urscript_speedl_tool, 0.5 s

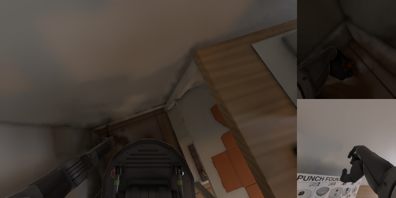R 398 -127 198, 0 87 50, 0 -50 87, 26, tips 16 19 106, 16 76 107, 6 44 74, -10 41 66, -21 39 60. L -307 980 -40, 17 98 13, 97 -19 14, 24, tips 15 -20 124, 15 -74 125, 6 -43 75, -10 -40 67, -21 -39 60. Base. Head 0 46. Camera 1007, 0 96 27, 100 0 0

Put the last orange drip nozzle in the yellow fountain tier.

speedl(in_tool([0.000, 0.000, 0.000, 0.00, 0.00, 0.00]), a=5) # right
rq_move(187) # right
set_thumb([0.000, 0.000, 0.000]) # right
set_index([0.000, 0.000, 0.000]) # right
set_middle([0.000, 0.000, 0.000]) # right
set_ring([0.000, 0.000, 0.000]) # right
set_little([0.000, 0.000, 0.000]) # right
speedl(in_tool([0.000, -0.001, 0.007, 0.00, 0.00, 0.00]), a=5) # left
rq_move(213) # left
set_thumb([0.000, -0.009, 0.000]) # left
set_index([0.001, 0.010, 0.000]) # left
set_middle([0.000, -0.002, 0.000]) # left
set_ring([0.000, 0.000, 0.000]) # left
set_little([0.000, 0.000, -0.002]) # left
set_base([0.000, 0.000, 0.000])
set_head([0.00, 0.00])
